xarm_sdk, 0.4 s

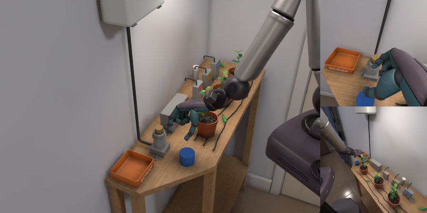R 341 350 119, -5 47 -88, 93 35 13, 31, tips 15 15 125, 15 79 126, 6 43 75, -10 40 66, -22 40 59. Camera -359 847 851, 69 -42 -59, -55 -84 -4
arm.set_servo_cartesian([340.9, 350.3, 119.1, 171.6, -27.2, 114.6])
arm.set_gripper_position(278)
arm.move_thumb(15.2, 14.6, 124.7)
arm.move_index(15.2, 78.7, 125.9)
arm.move_middle(6.2, 43.2, 74.7)
arm.move_ring(-9.7, 40.1, 66.1)
arm.move_little(-21.6, 39.6, 59.2)

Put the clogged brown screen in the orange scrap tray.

arm.set_servo_cartesian([364.9, 361.2, 131.9, 172.2, -38.5, 102.0])
arm.set_gripper_position(201)
arm.move_thumb(15.1, 22.3, 123.8)
arm.move_index(15.2, 69.5, 124.9)
arm.move_middle(6.2, 43.2, 72.7)
arm.move_ring(-9.7, 40.1, 64.1)
arm.move_little(-20.6, 39.6, 58.2)
